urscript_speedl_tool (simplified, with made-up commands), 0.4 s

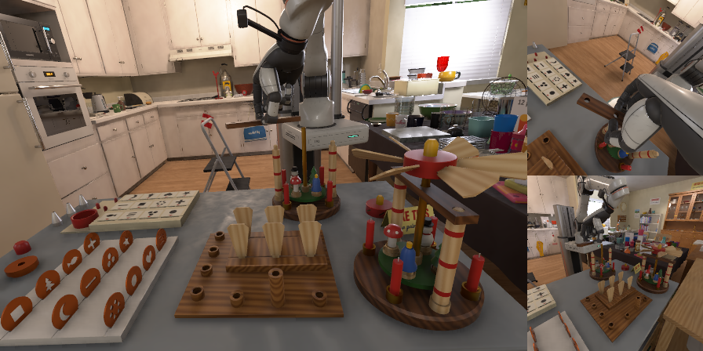R -9 117 671, -16 98 -6, -27 1 96, 11, tips 25 43 154, 25 87 157, 9 64 89, -15 61 80, -31 60 73. Base. Camera 371, -3 35 94, 100 8 0

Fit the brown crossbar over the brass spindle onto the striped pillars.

speedl(in_tool([-0.214, 0.024, -0.038, -0.09, 0.01, 0.55]), a=5)
rq_move(255)
set_thumb([0.000, 0.000, 0.000])
set_index([0.000, 0.000, 0.000])
set_middle([0.000, 0.000, 0.000])
set_ring([0.000, 0.000, 0.000])
set_little([0.000, 0.000, 0.000])
set_base([0.000, 0.000, 0.000])
